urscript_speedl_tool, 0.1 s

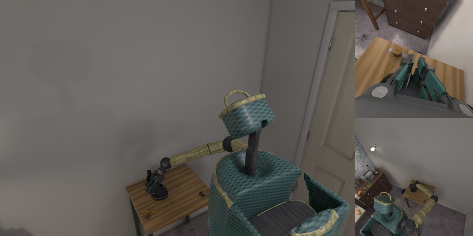R -263 1178 1199, -55 75 -37, -56 -1 83, 12. Camera 1313, -2 45 89, 100 5 0

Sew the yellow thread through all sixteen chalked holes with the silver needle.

speedl(in_tool([0.003, 0.000, 0.028, 0.00, 0.00, 0.00]), a=5)
rq_move(228)
